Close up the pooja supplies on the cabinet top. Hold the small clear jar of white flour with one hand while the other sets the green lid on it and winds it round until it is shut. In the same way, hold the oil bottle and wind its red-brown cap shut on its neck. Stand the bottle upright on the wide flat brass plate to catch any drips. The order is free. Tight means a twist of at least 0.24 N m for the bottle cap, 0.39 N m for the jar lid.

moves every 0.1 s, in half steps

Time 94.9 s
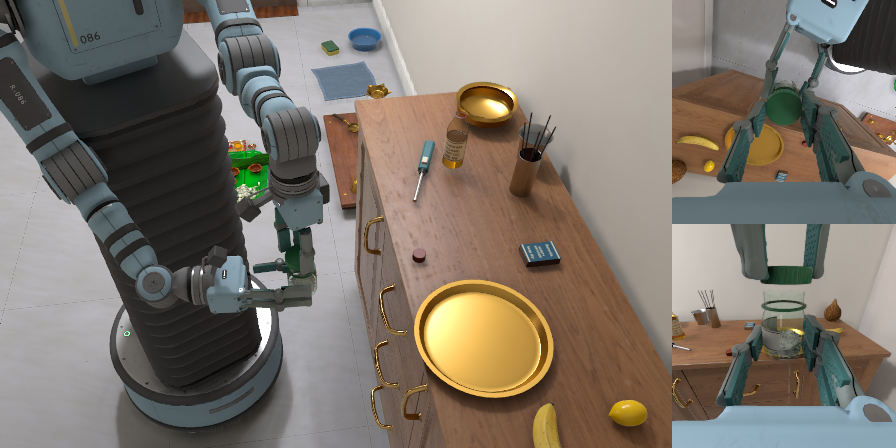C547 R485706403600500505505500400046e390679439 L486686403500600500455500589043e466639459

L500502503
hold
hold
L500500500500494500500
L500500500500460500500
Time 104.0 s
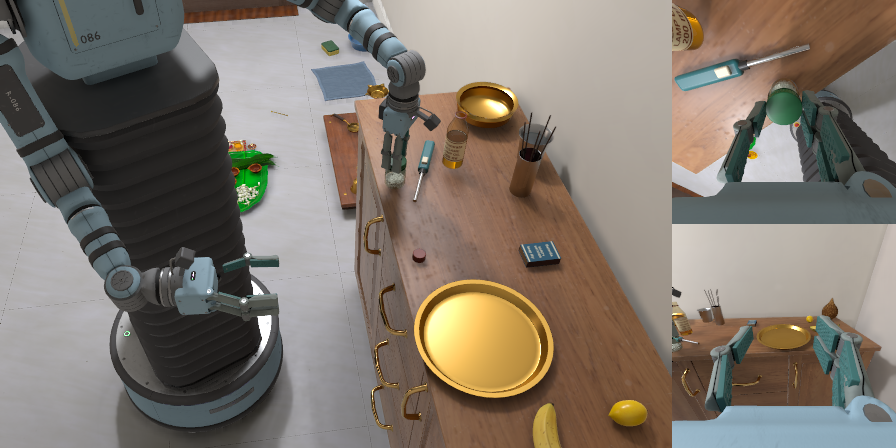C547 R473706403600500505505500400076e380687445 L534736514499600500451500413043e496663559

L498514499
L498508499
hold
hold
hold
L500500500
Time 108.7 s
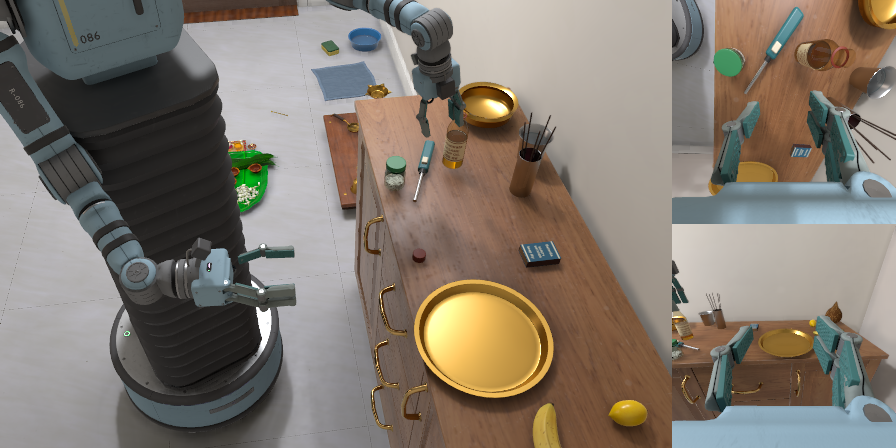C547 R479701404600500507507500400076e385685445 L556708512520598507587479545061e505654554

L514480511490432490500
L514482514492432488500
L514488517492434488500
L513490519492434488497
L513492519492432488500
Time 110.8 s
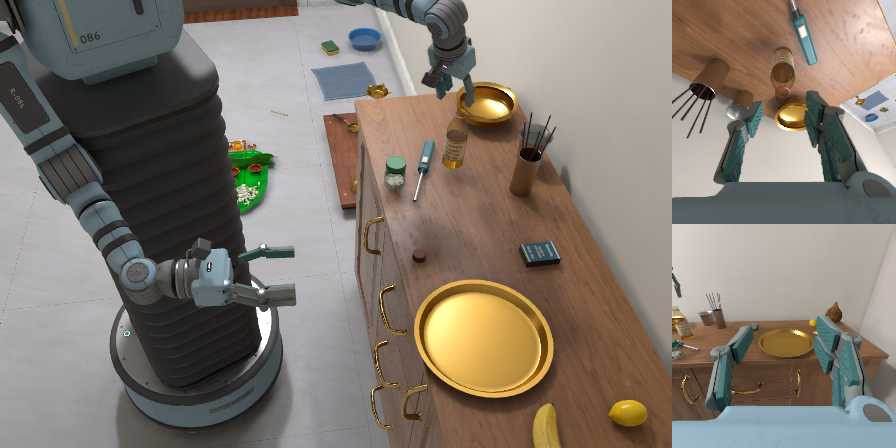C547 R479702404600500507507500400076e385685445 L565702528525593528426500567053e507651553

L505518504
L510532510
L511544515
L513550516
L511548515
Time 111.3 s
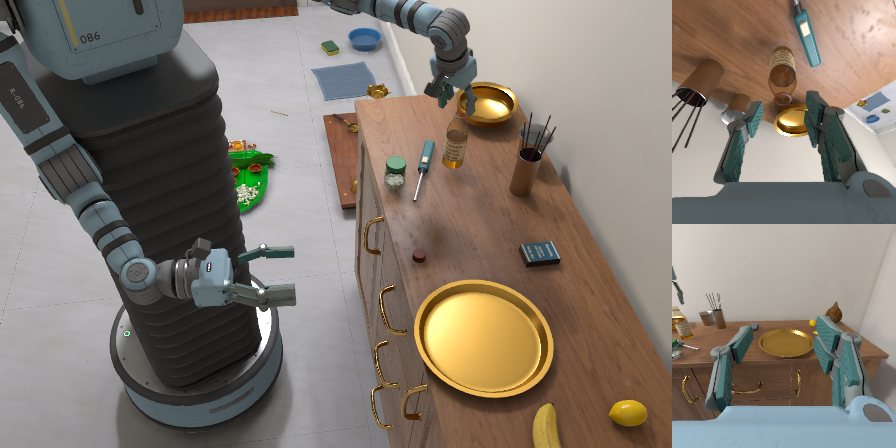C547 R479702404600500507507500400076e385685445 L567711531524593528426500567053e505656551

L510534510
L506522508
hold
hold
hold
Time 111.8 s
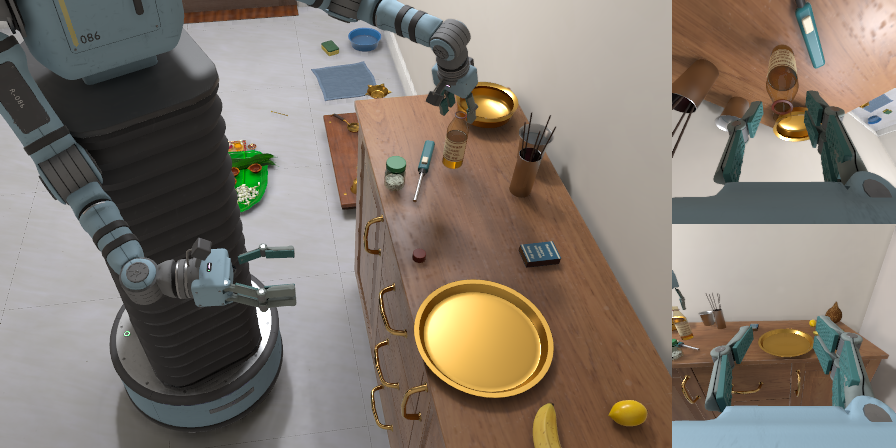C547 R479702404600500507507500400076e385685445 L569716532525593528426500567053e504658549

L500500500500500500466
hold
hold
hold
hold
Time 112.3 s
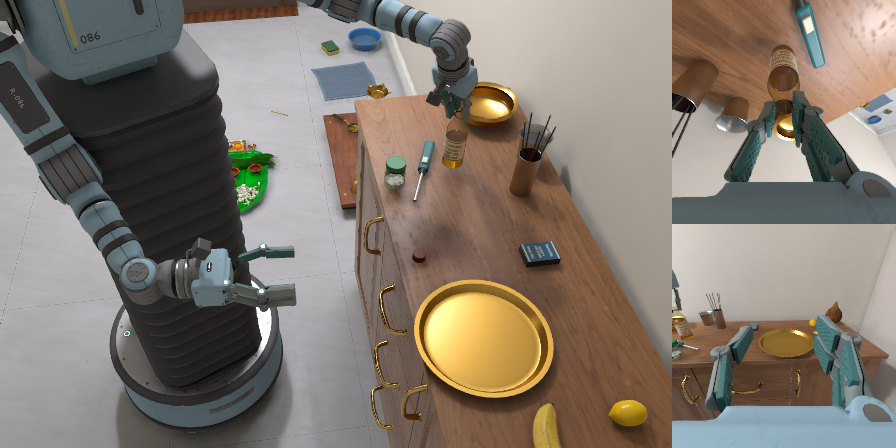C547 R479702404600500507507500400076e385685445 L569716532525593528426500567021e504658549

L500498500501500498496
hold
hold
hold
hold
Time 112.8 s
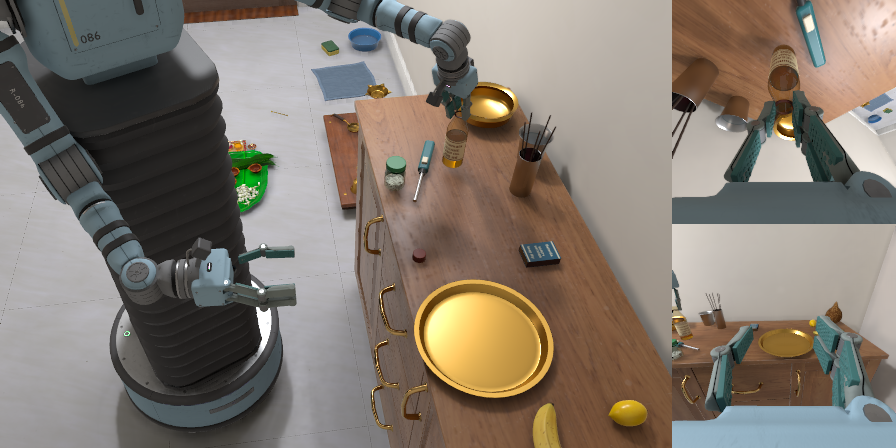C547 R479702404600500507507500400076e385685445 L569716532525593528426500567021e504658549

hold
hold
hold
L497488500
L498478499
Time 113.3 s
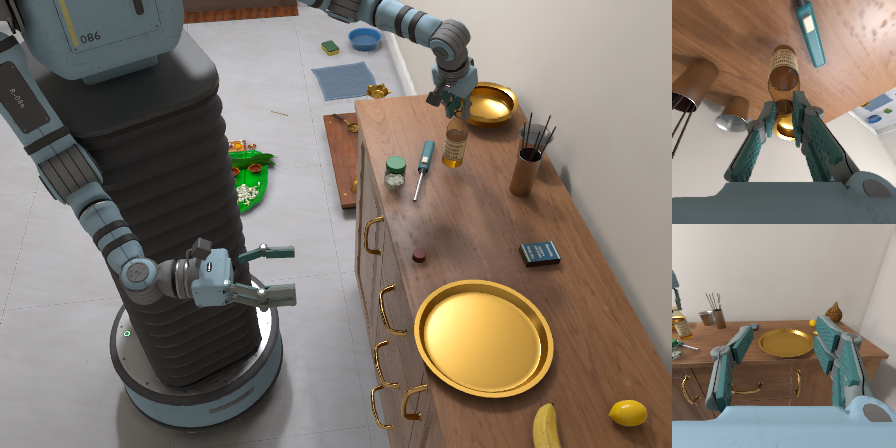C547 R480702404600500507507500400076e385685445 L569716532525593528426500567021e504658550

L499466492500504500500
L498456480499510502500
L496450458500520500500
L492452437500532500500
L486462413500544500500
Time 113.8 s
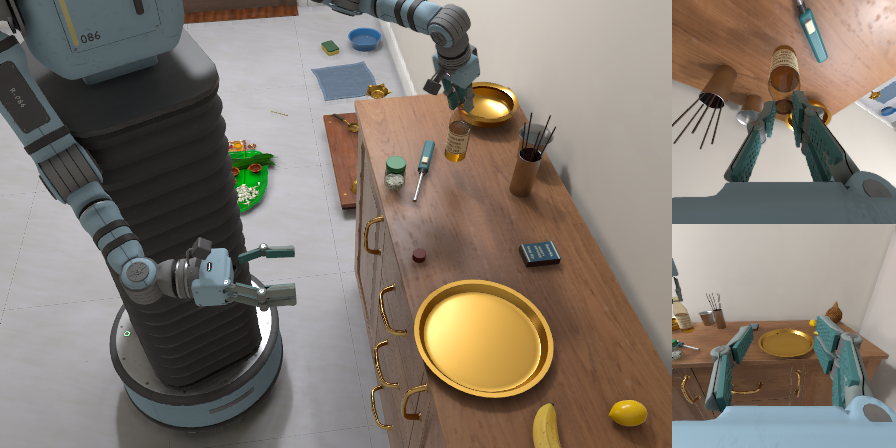C547 R480701404600500507507500400076e385685445 L568705524529593524436500577021e506655549

L479472400499550502500
L471482391499554502500
L465488388497558500500
L458492390497558500500
L454490395497556500500
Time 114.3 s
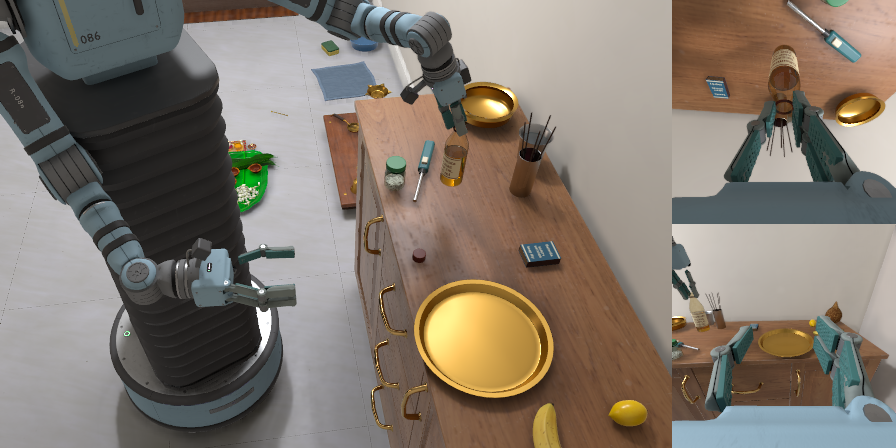C547 R480702404600500507507500400076e385685445 L560700498537593509479499598021e504664539

L451488395499556502500
L449488396499558502500
L446486396497558500500
L446486399497556500500
L442486398499558502500
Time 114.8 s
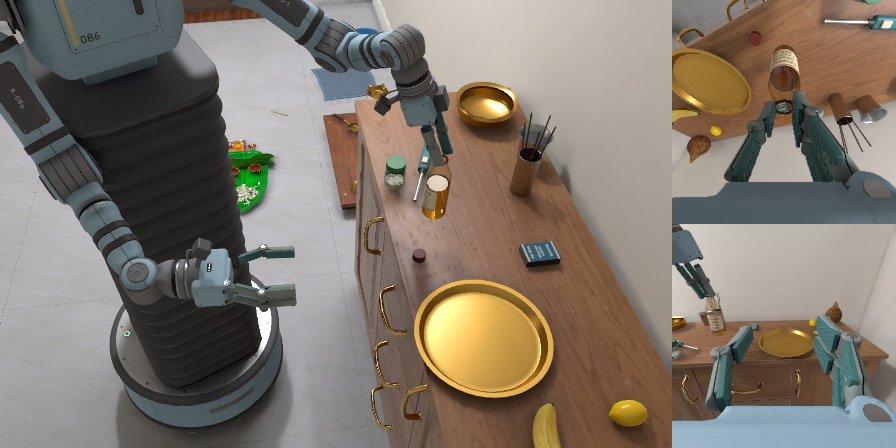C547 R479702404600500507507500400076e385685445 L547697472536593490528500596021e499672523

L438484400500558500500
L438484402497558500500
L437482404497556500500
L436482408497556500500
L432480410499556502500
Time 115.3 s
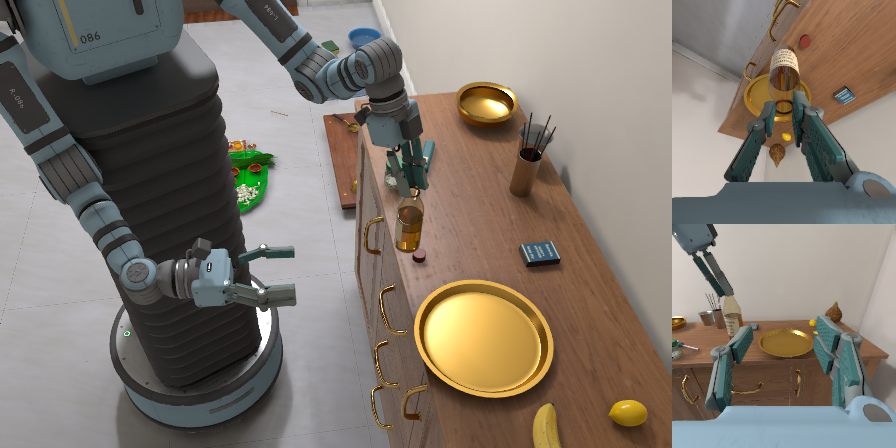C547 R479702404600500507507500400076e385685445 L531693446527593474572499570021e490675503

L429482410499556502500
L427480409497558500500
L428480415497556500500
L423478414499556502500
R502498501 L422478418499554502500
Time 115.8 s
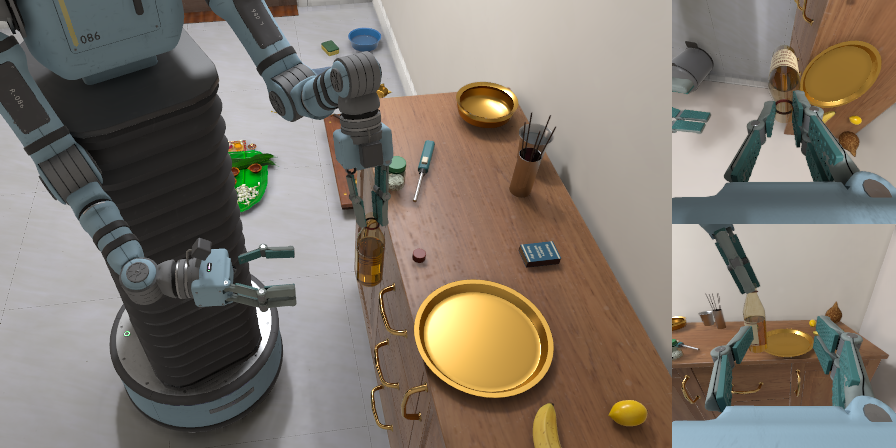C547 R479702404600500507507500400076e385685445 L512688423510593465597500526021e480671484

R504498501 L423478427497550500500
R514500501 L427480435497542500500
R524500502 L435486447497530500500
R534498502 L450492464499518502500
R539498503 L468496479499508502500
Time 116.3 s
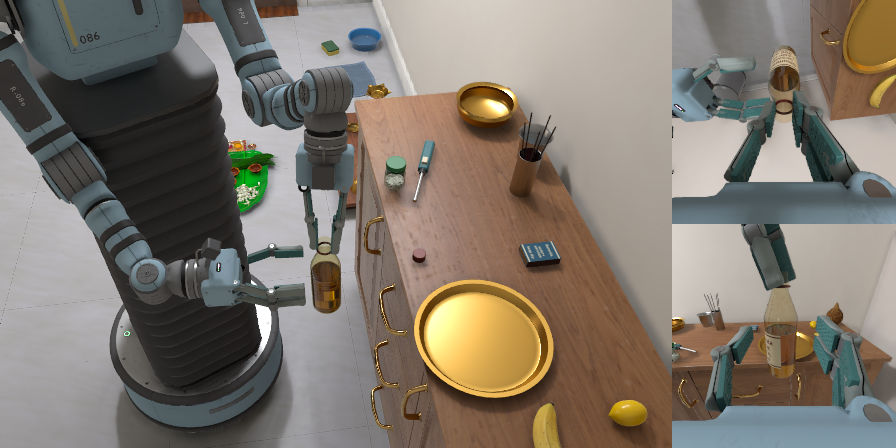C547 R484701404600499507507500400076e389681442 L494684408498593463600499494021e470665472

R537500505 L485498490
R533500504
R524500502
R516500500
hold
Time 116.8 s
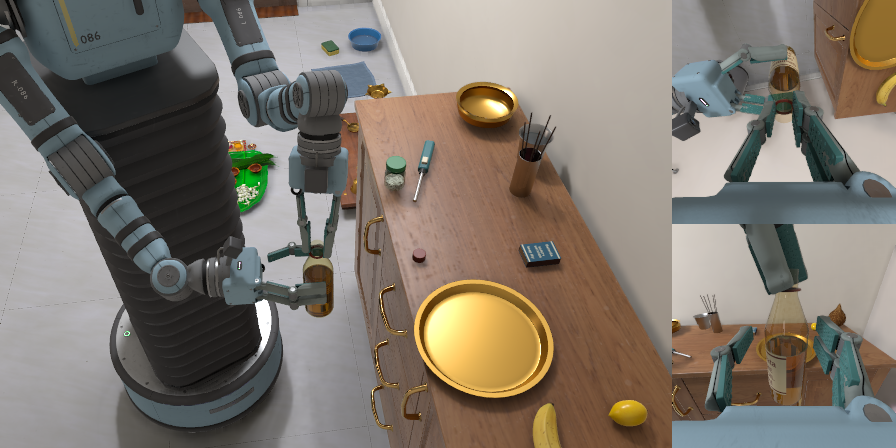C547 R492701405600499507507500400076e395674437 L493684407497593463600500493021e469664471

hold
hold
hold
hold
hold
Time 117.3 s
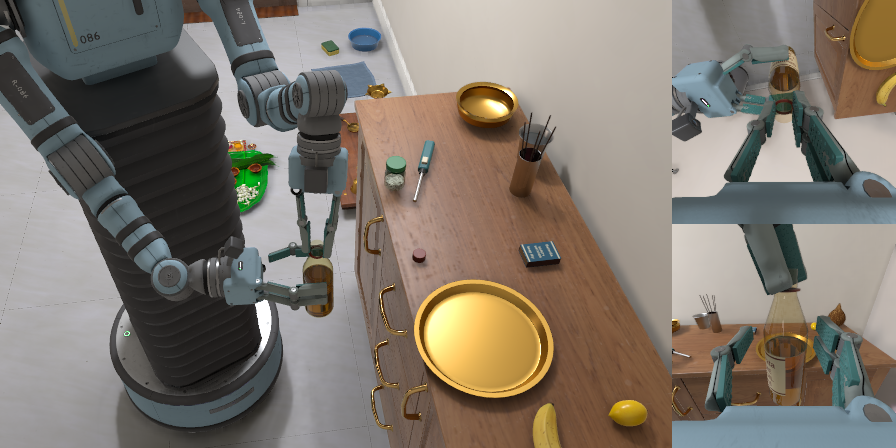C547 R492701405600500507507500400076e395674437 L493684407497593463600500493021e469664471

L499500502
hold
hold
hold
R499500502500500500466
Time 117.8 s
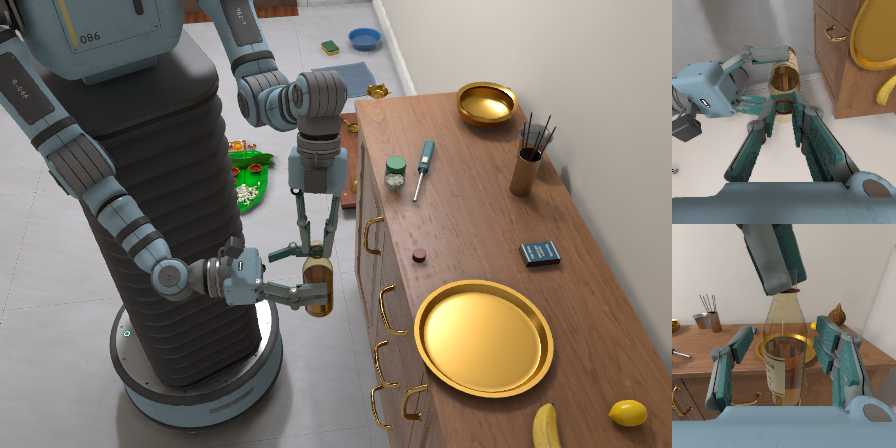C547 R492701405600500507507500400076e395674437 L493684407497593463600500493021e469664471

hold
hold
hold
hold
hold
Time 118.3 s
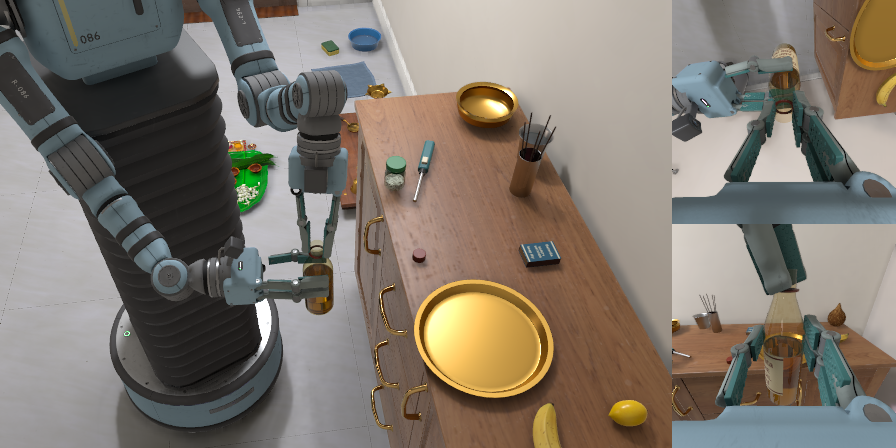C547 R492702405600500507507500400047e395674437 L493684407497593463600500493021e469664471

R500498500500500500493
R500498500500500500504
hold
hold
hold
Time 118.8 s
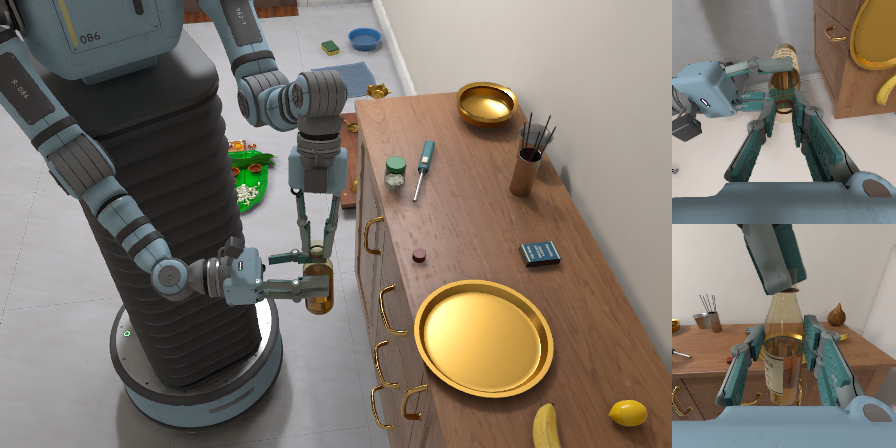C547 R492701405600500507507500400047e395674437 L493684407497593463600500493021e469664471

hold
L500500500500500500530
hold
hold
hold
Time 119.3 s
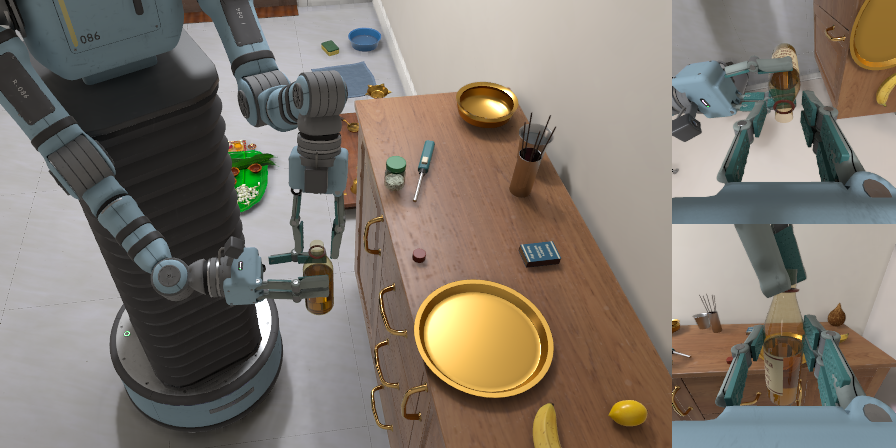C547 R492701405600500507507500400047e395674437 L493684407497593463600500493051e469664471

hold
L499500502
L500496500
L498490496
L502478491500498500500
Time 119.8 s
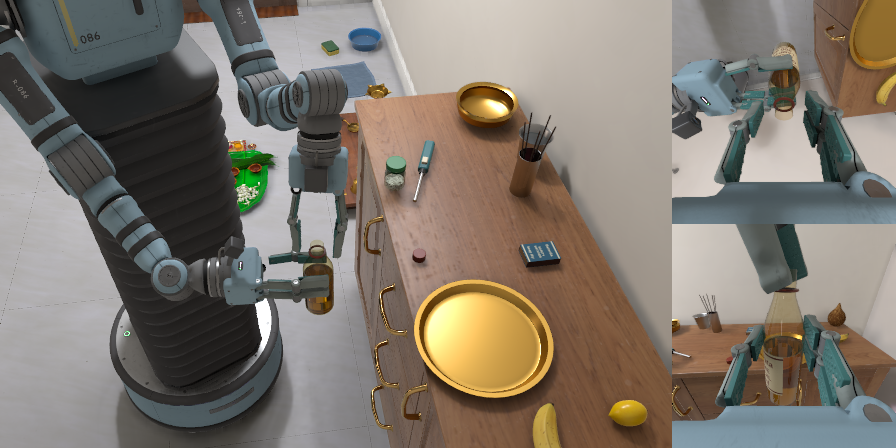C547 R492701405600500507507500400047e395674437 L493683406497593463600500493051e469664471

L506462487499492502500
L520456488497482503500
L536456494498468506500
L556470507498454509500
L569490523498444512500
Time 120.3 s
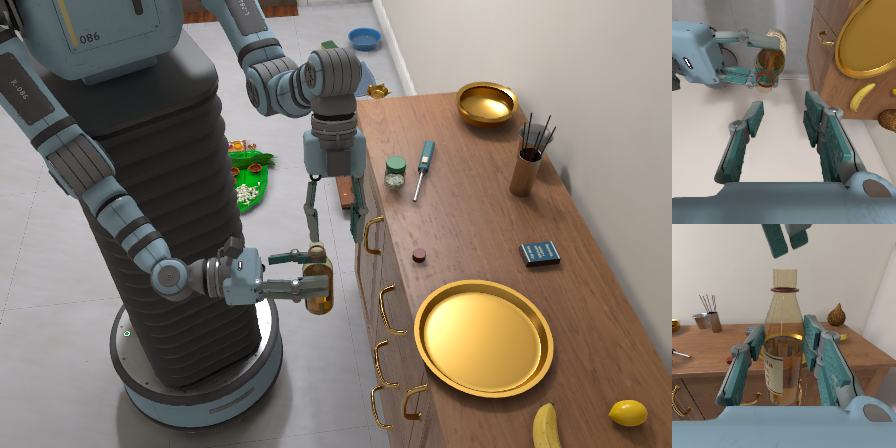C547 R492701405600500507507500400047e395674437 L502674405502592462598506520051e474656469

L575514538501436514500
L570534547506434515500
L562546554510434516500
L552550556511434515500
L548550558511434515500
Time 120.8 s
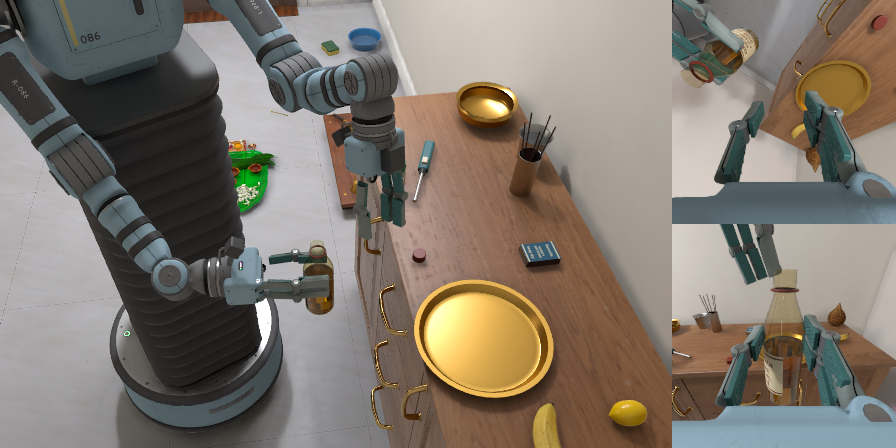C547 R492701405600500507507500400047e395674437 L518684418509595471569515571051e483659476

L546552561511434515500
L546550561510434516500
L544550562511432515500
L542548563510434513500
L540550564510434513500
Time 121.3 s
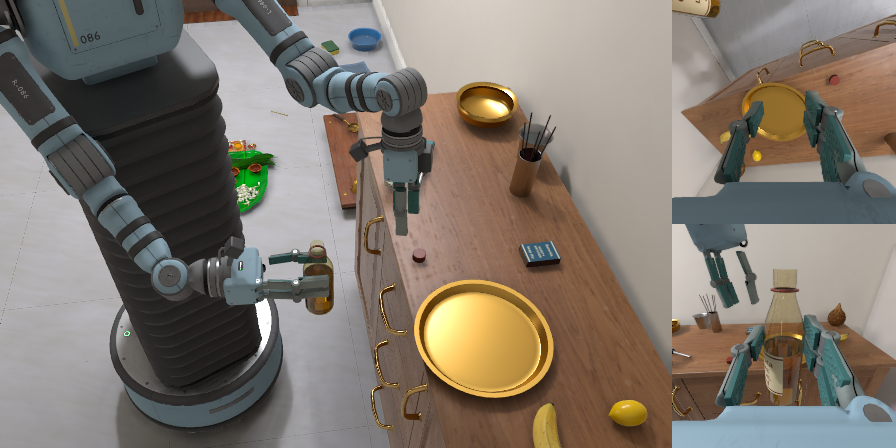C547 R492701405600500507507500400047e395674437 L530697434508599486514513598051e489662484

L536546563508434512500
L535544565510434510500
L536546566508434509500
L535546568508434509500
L532540562506438508500
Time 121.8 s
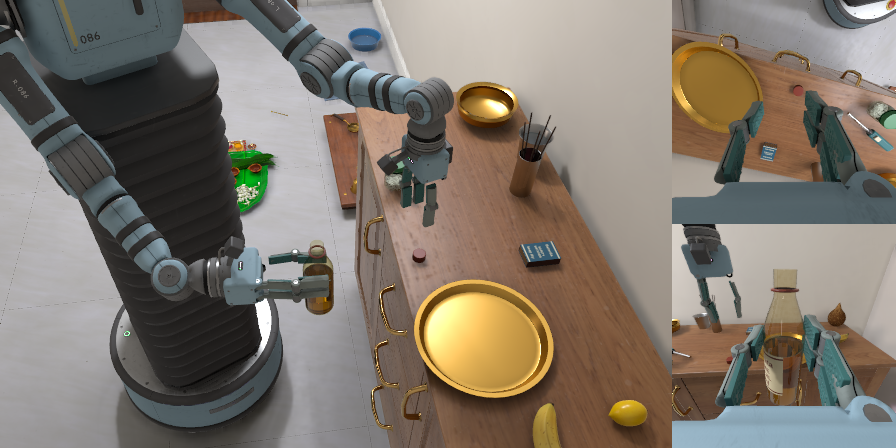C547 R492701405600500507507500400047e395674437 L540710450503600496456504590051e495663493

L525536557506444508500
L518528544505458504500
L511516527504474501500
L505508512503486500500
L502502504
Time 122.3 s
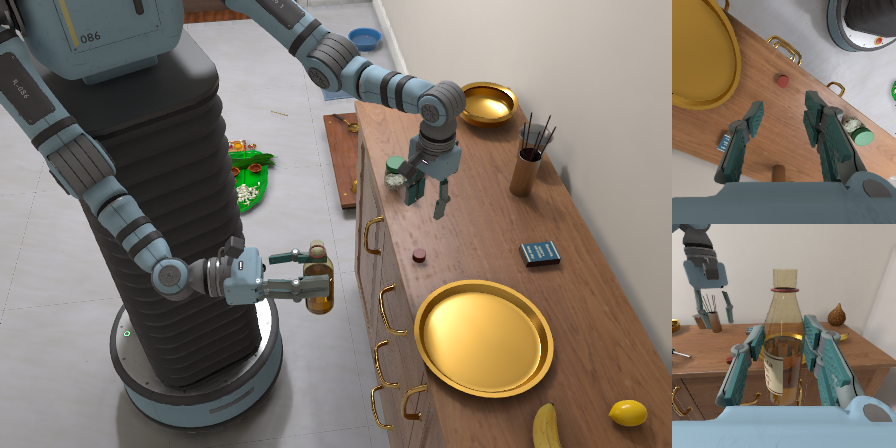C547 R492701405600500507507500400047e395674437 L543715458500600500432500574051e498663497

hold
hold
R499504502e499508504 L499502502
R499514502e499518504 L499514502e499516502
R500530500e500534503 L499530502e500530500
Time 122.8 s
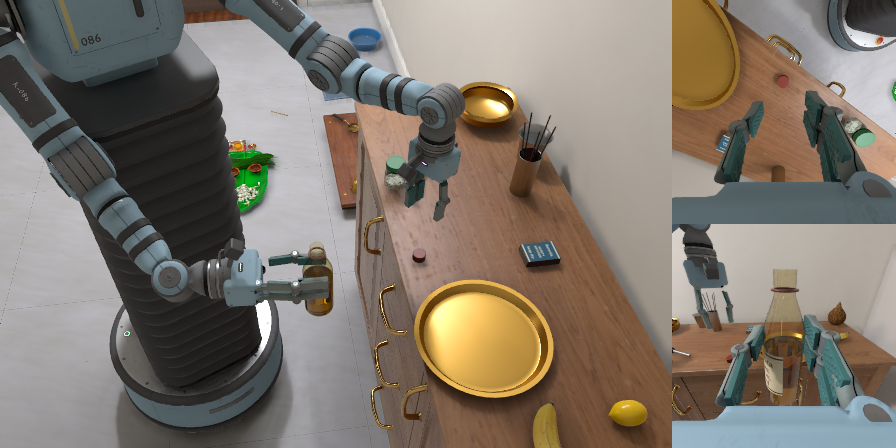C547 R492703405600500507507500400047e395675438 L543717459500600500432500574051e498664498

R501544498e501542498 L498544499e500544500
R501556498e505542491 L498556499e500552500
R501560498500500500500e508532484 L500558500e500550500
R501552498e506532489 L500552500e500546500
R500544500e500544500 L500542500e500544500
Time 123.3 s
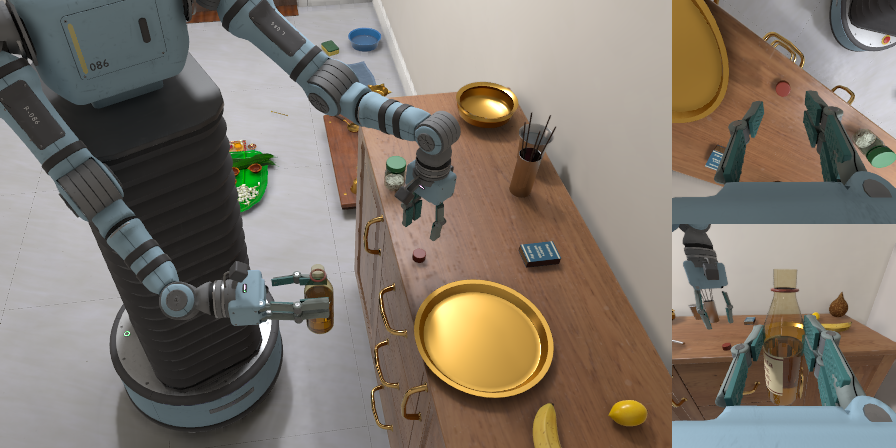C547 R492718405600500507507500400047e396685435 L543732458500600500433500574051e498677497

R500540500e500544500 L500540500e500542500
R500542500e499546502 L499540502e502544501
R498540499e498554506 L499542502e502546501
R500532500e492562516 L500532500e502544501
R500520500e493546515 L500518500e503528500
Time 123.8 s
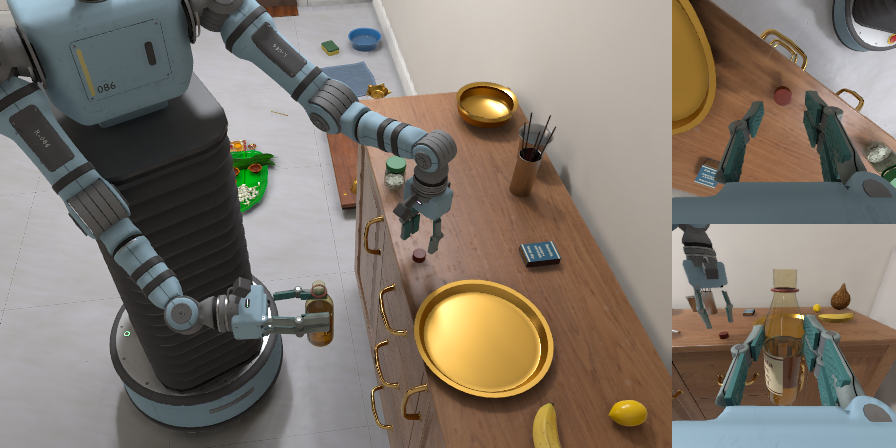C547 R492728405600500507507500400047e395698437 L544741458500600500433500574051e498688498

Re496518507
hold
hold
hold
L498504499
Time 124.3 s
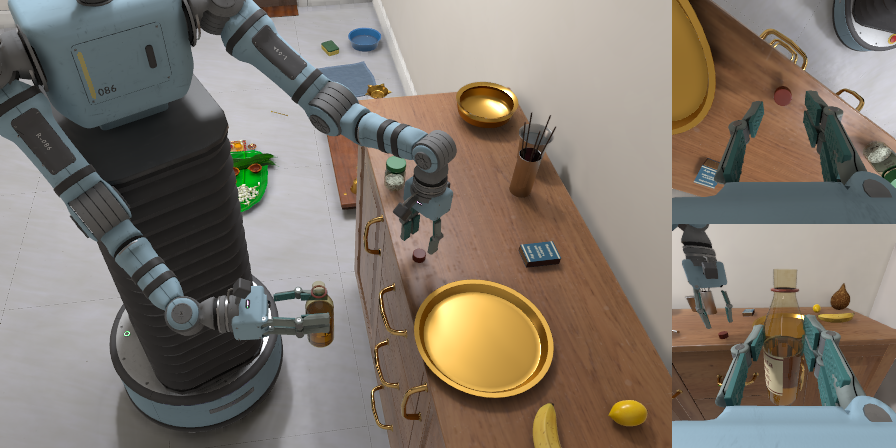C547 R492728405600500507507500400047e395701438 L543741459500600500433500574051e498690498

L498510499
L498518499
L498528499
L498534499
L500534500
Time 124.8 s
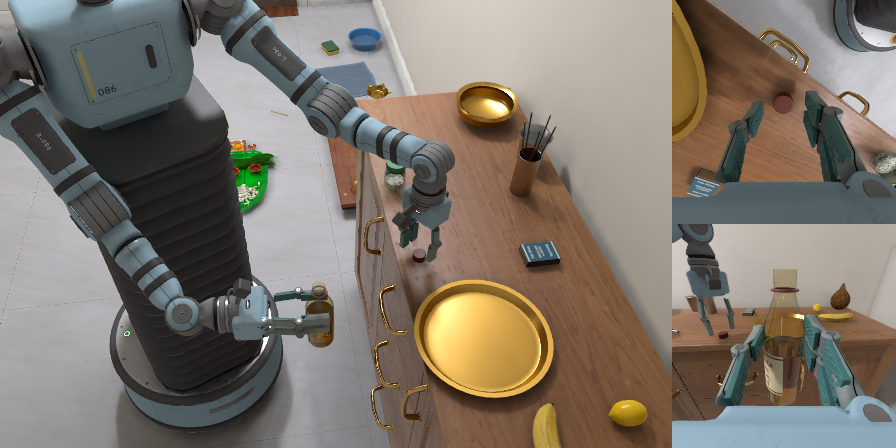C547 R492728405600500507507500400047e395700438 L543748458500600500433500574051e497690497

L499532502
L499524502
R499498502 L498514499
hold
L500500500
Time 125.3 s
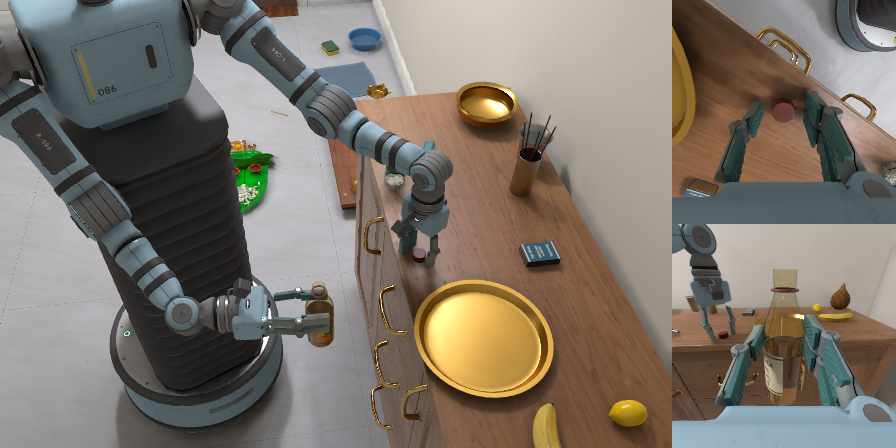C547 R492728405600500507507500400047e395701438 L543752458500600500433500574051e497690496

hold
L499500502500500500469
hold
hold
hold
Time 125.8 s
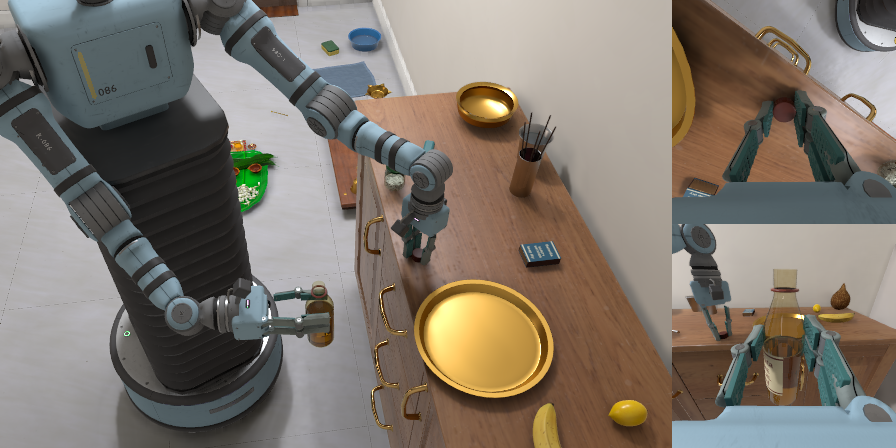C547 R492728405600500507507500400047e395701438 L543752458500600500433500574026e497690496

hold
hold
L500500500500500500492
hold
hold
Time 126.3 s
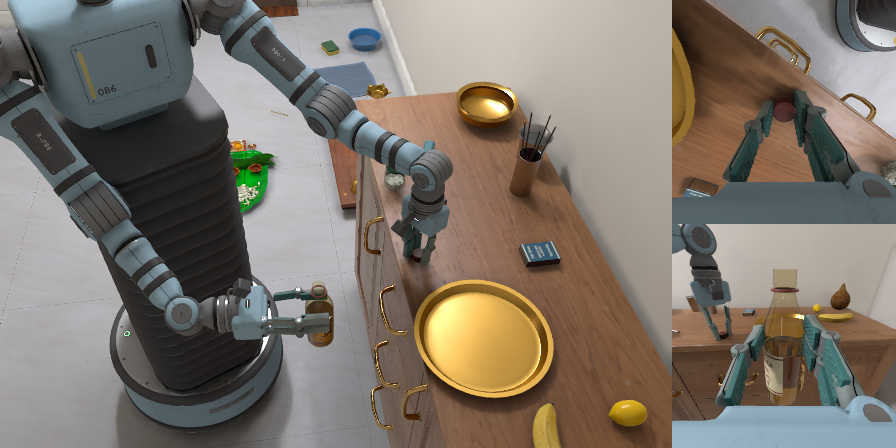C547 R492728405600500507507500400047e395701438 L543752458500600500432500574026e497690496

hold
hold
L500492500
L497484497
L492470488500502500500
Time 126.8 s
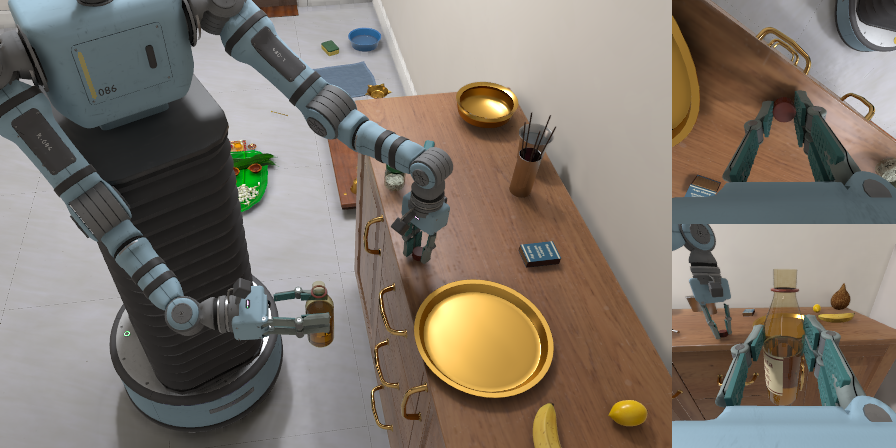C547 R492728405600500507507500400047e395701438 L543750458500600500433500574026e497691496

L482458475500504503500
L470446457502504504500
L462440443503506505500
L454438433503508505500
L446436427503508505500
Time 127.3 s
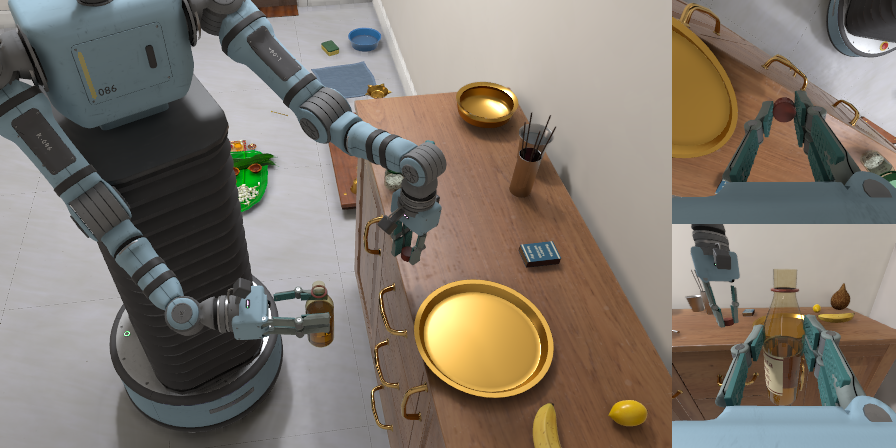C547 R492728405600500507507500400047e395701438 L534735444497600502437497577026e494686487

L443436427502508504500
L443436430500508503500
L444438433500508503500
L441436433502508501500
L440436435500508500500
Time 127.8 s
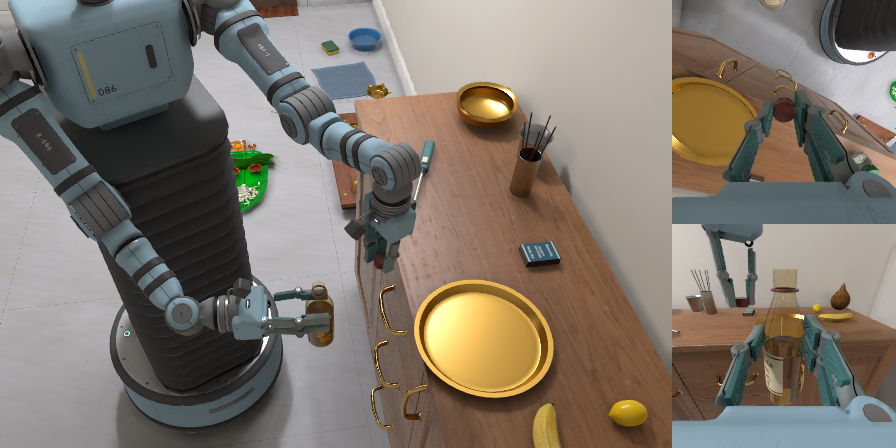C547 R492728405600500507507500400047e395701438 L519719427496600504442495582026e487675473

L438434436498510499500
L437434438496510499500
L435436441497510497500
L431448446497508497500
L429458447496508499500
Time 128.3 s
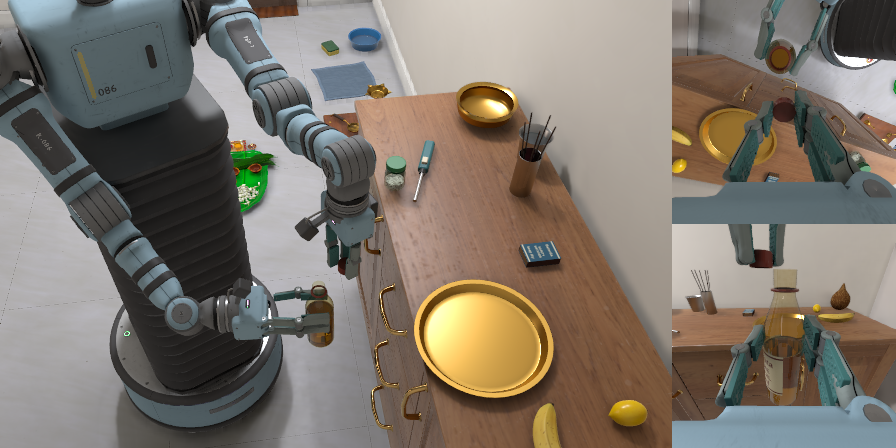C547 R492728405600500507507500400047e395701438 L502704411499600502449498586026e477662463

L437478456496508499500
L450496467496506499500
L467510481
L482516490
L494514495
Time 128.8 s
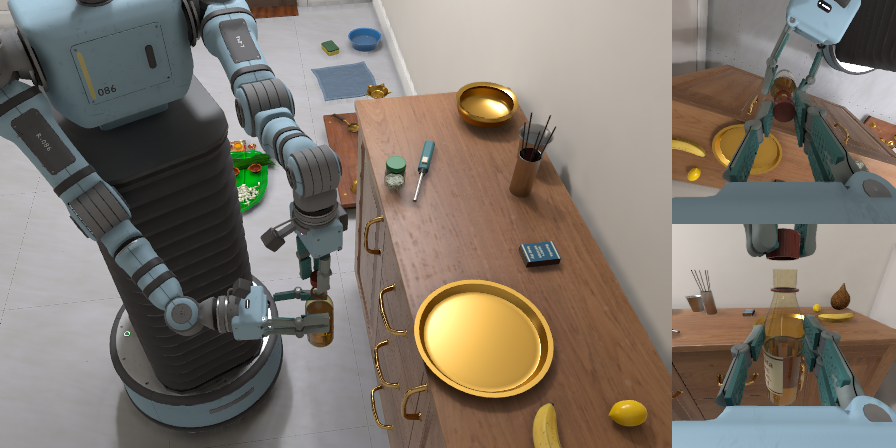C547 R492728405600500507507500400047e395701438 L492704405500600500452500588026e470660459

L498508499
hold
hold
hold
L500500500500478500500
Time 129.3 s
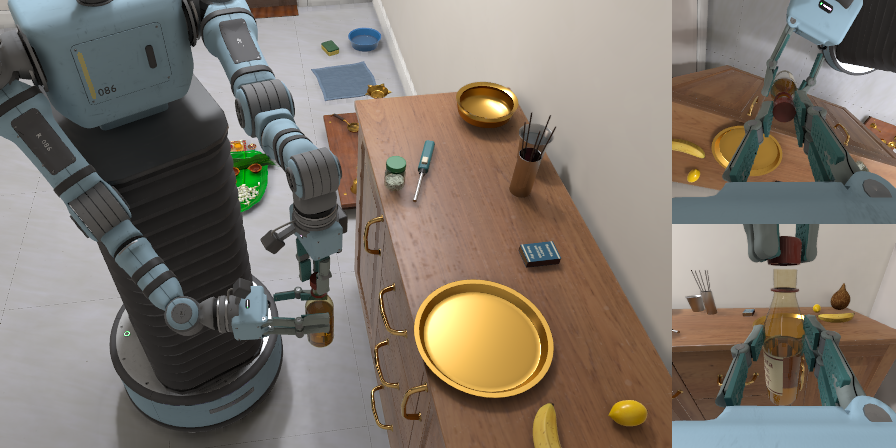C547 R492728405600500507507500400047e395701438 L492705405500600500451500587026e470660459

L502500501500438500500
L500500503500408500500
L499500502500398500500
L499500502500396500500
L499498502500396500500
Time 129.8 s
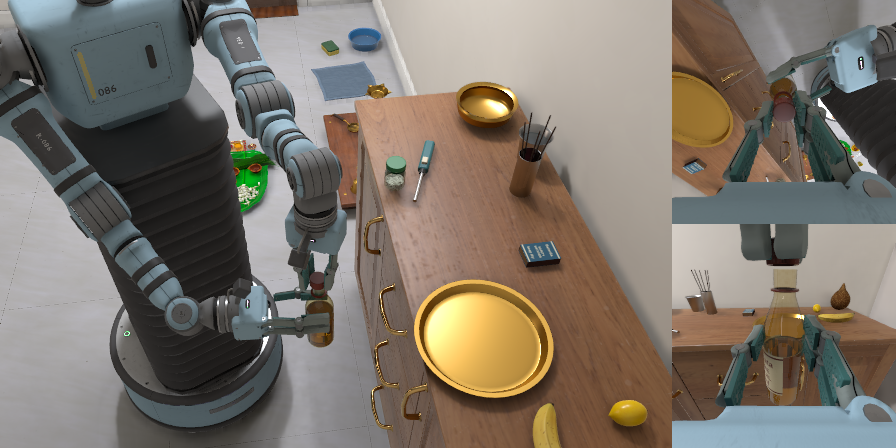C547 R492728405600500507507500400047e395701438 L492705405500600500403500523026e470661459

L500500500500420500500
L502504501500460500500
L502504501500496500500
L502506501500522500500
L500504500500536500500
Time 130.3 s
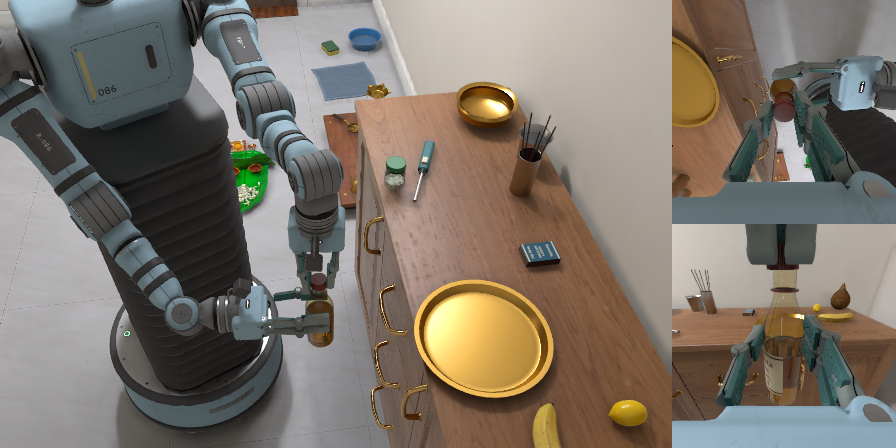C547 R492728405600500507507500400047e395701438 L493706405500600500400500506026e470661459

L497504500500538500500
L497504500500538500500
L502504501500540500500
L503504503500532500500
L502504501
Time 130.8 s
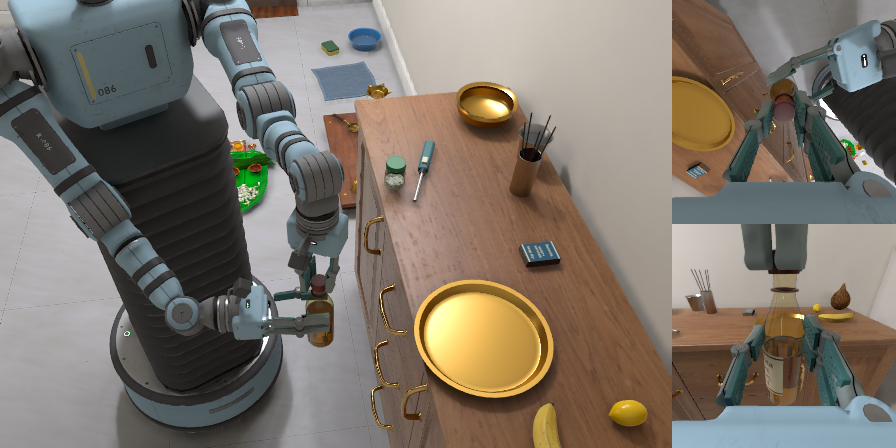C547 R492728405600500507507500400047e395701438 L493706405499600499407500536026e470661459

L499504502
L497506500
L499506502
L499508502
hold
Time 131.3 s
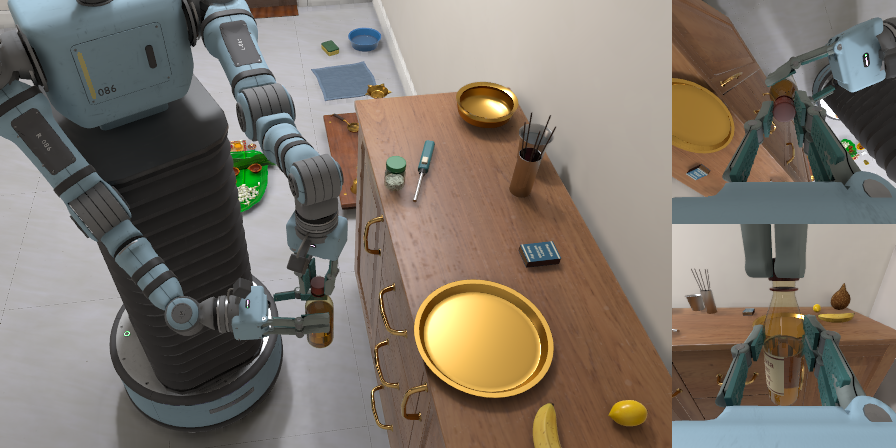C547 R492728405600500507507500400047e395701438 L493708405499600500407499537026e470663460

L500504500
hold
hold
L500502500498528499500
L500504500498558499500
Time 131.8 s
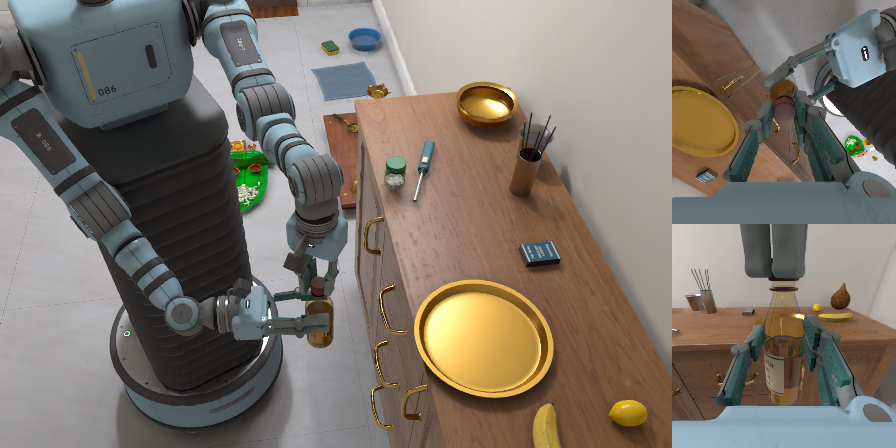C547 R492728405600500507507500400047e395701438 L493708405499600500413500548026e470663460

L500504500500586500500
L500504500500604500500
L500504500498614499500
L500504500498616499500
L500504500498616499500
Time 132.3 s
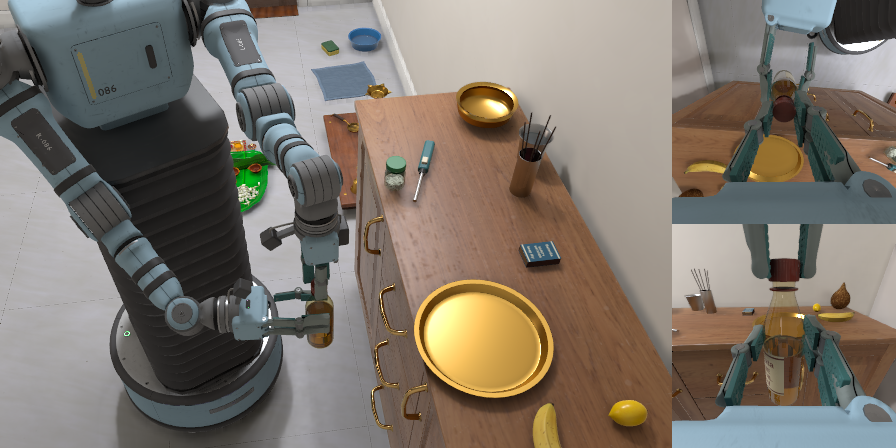C547 R492728405600501507507500400047e395701438 L493708405500600500487500599026e470662460

L500504500500616500500
L500504500500618500500
L500504500498620499500
L500504500498618499500
L498504499500618500500
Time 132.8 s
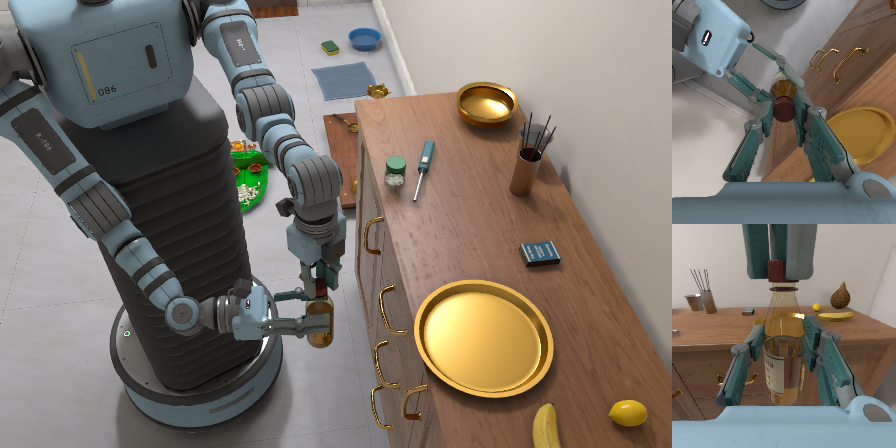C547 R492728405600501507507501400047e395701438 L493708405500600500579500561026e470663460

L498504499500618500500
L498504499499616502500
L498504499499618502500
L499504502498620499500
L499504502498618499500
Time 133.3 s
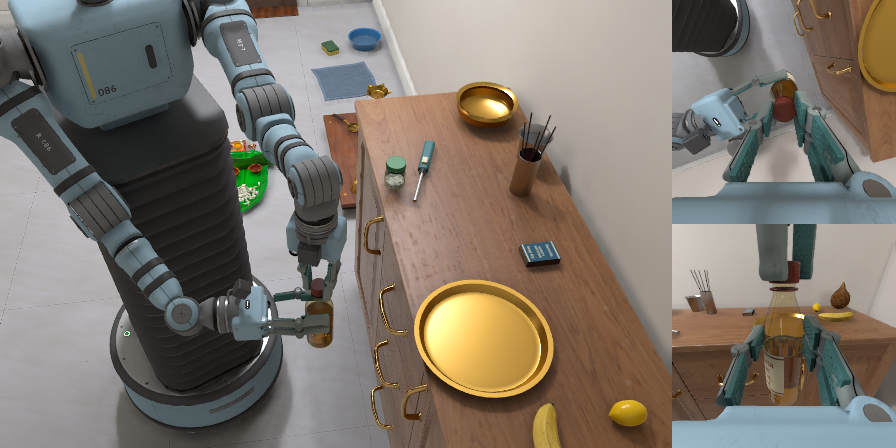C547 R492728405600500507507501400047e395701438 L493708405500600500593500462026e470663460

L497504500500616500500
L498504499500616500500
L498504499500616500500
L499504502500616500500
L499504502500614500500
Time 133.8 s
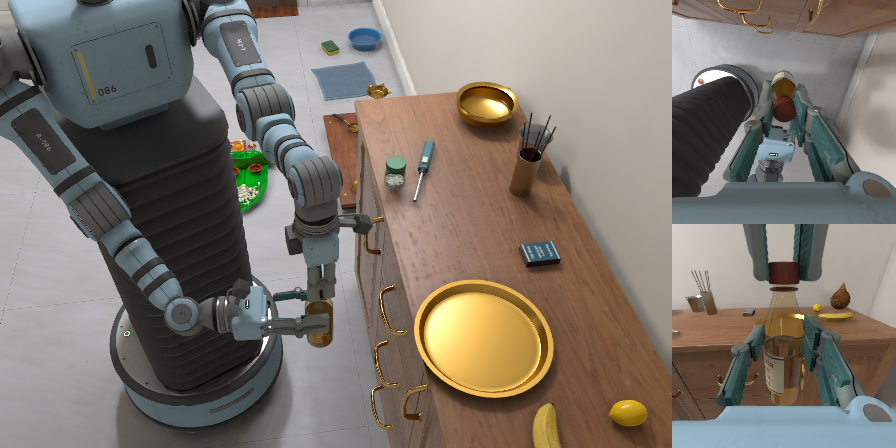C547 R492728405600500507507501400047e395701438 L493709405500600500515500401026e470663460

L499504502500600500500
L499504502500586500500
L499504502500562500500
L499504502500544500500
L499504502500524500500
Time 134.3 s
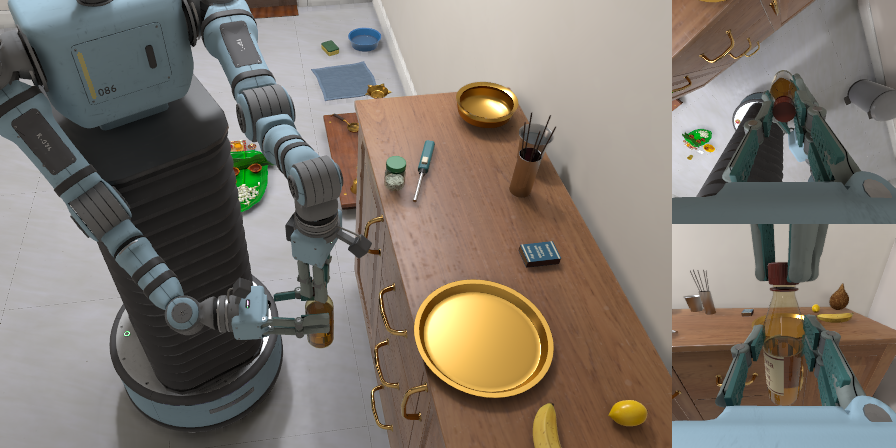C547 R492728405600500506506500400047e395701438 L493709405500600500458500409026e470663460

hold
hold
L500500500500500500500
hold
hold
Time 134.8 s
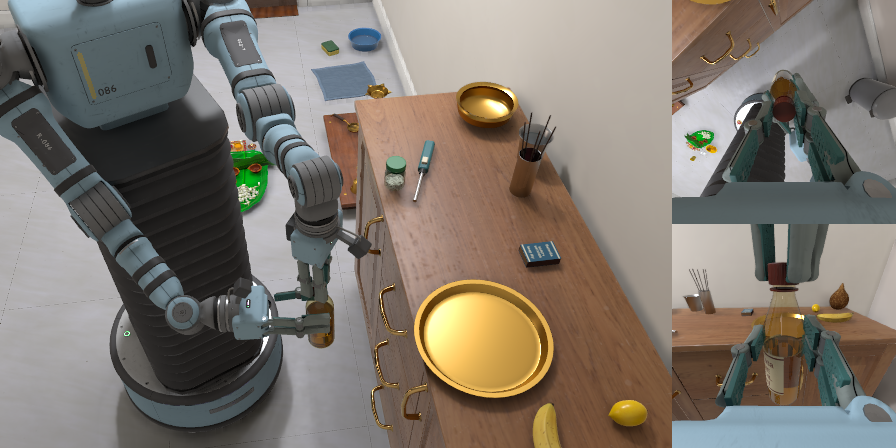C547 R492728405600500506506500400047e395701438 L493709405500600500458500409026e470663460

L499500502
L500498500500500500500
hold
L500500500
hold
